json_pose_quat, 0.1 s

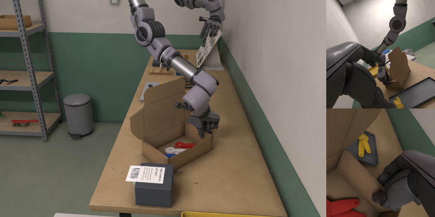R 463 -248 878, 0 0 -100, 3 100 0, 4, tips 15 35 124, 21 56 125, 5 52 125, -12 43 55, -28 40 51. L 240 151 1150, 0 -58 -82, -34 77 -54, 96, tips 15 12 123, 26 -105 124, 5 -106 125, -11 -40 66, -27 -38 60. Base. Camera 865 -1132 1468, -50 74 -44, 83 56 0
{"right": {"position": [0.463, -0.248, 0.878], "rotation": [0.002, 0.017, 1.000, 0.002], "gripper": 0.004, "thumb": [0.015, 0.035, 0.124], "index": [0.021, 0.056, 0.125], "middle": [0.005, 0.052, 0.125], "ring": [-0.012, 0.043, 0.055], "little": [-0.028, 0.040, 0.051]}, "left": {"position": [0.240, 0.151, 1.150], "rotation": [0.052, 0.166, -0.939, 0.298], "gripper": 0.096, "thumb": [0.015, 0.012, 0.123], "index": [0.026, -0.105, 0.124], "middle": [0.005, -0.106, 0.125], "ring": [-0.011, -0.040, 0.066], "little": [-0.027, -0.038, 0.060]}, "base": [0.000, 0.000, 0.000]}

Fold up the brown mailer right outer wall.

{"right": {"position": [0.442, -0.241, 0.878], "rotation": [0.000, -0.070, 0.998, 0.002], "gripper": 0.000, "thumb": [0.016, 0.055, 0.117], "index": [0.020, 0.044, 0.121], "middle": [0.005, 0.044, 0.120], "ring": [-0.012, 0.042, 0.056], "little": [-0.027, 0.040, 0.051]}, "left": {"rotation": [0.053, 0.166, -0.939, 0.298]}}
